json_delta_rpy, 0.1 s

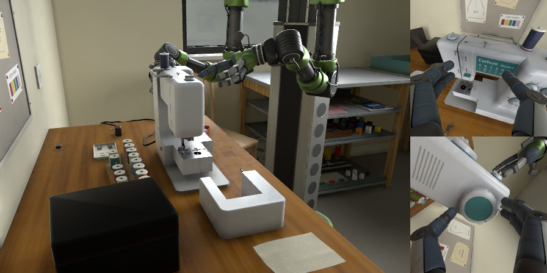R 535 -38 238, 34 94 1, -61 21 76, 80, tips 0 -49 145, 12 48 147, -12 48 146. L 521 190 274, 93 -13 -34, -14 -99 0, 86, tips 0 52 146, 12 -51 146, -12 -51 146. Base. Camera 1106 934 433, -57 -75 -34, -80 60 0

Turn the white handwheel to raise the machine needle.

{"right": {"position": {"x": 0.6, "y": 1.5, "z": 0.5}, "rotation": {"roll": 0.6, "pitch": 1.3, "yaw": -0.1}, "grip": 0.62}}
